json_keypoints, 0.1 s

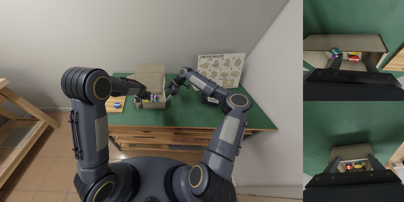R 600 -100 84, -2 44 -90, -100 -1 1, 89. L 566 70 68, 45 -8 -89, 9 99 -4, 65. Base. Camera 49 2 655, 65 2 -76, 3 -100 0
{"right": {"points": [602.3, -152.4, 192.1, 654.8, -98.9, 83.6, 545.3, -100.5, 85.1]}, "left": {"points": [512.3, 79.6, 174.8, 570.3, 112.9, 66.4, 562.3, 28.1, 69.6]}, "base": [0.0, 0.0, 0.000]}

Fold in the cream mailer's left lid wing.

{"right": {"points": [601.2, -151.4, 182.4, 655.3, -100.0, 73.6, 545.5, -101.4, 73.7]}, "left": {"points": [501.0, 111.9, 201.2, 572.6, 132.8, 98.0, 553.8, 49.8, 103.4]}}
